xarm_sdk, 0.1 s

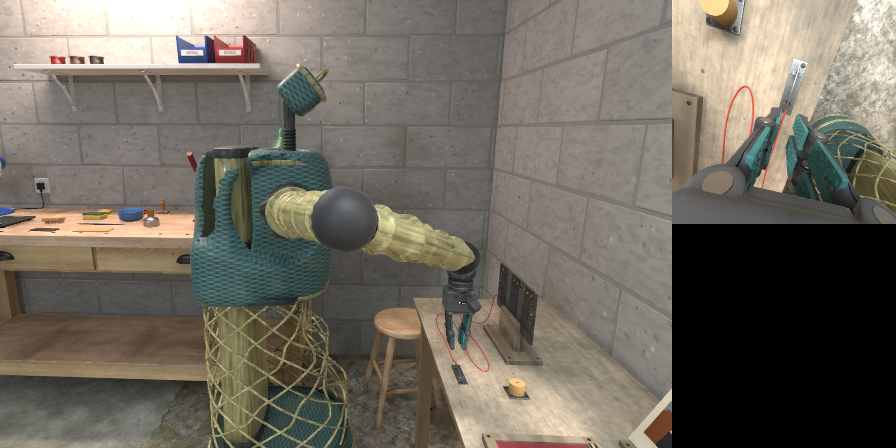R 547 -363 777, 0 1 -100, -100 1 0, 18. Base. Camera 265 -1426 1326, -4 98 -22, 100 4 0
arm.set_servo_cartesian([547.2, -363.2, 777.3, -179.8, 0.4, -90.3])
arm.set_gripper_position(137)
base.move(0.0, 0.0, 0.0)

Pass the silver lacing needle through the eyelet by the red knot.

arm.set_servo_cartesian([547.2, -361.4, 771.8, -179.8, 0.4, -90.3])
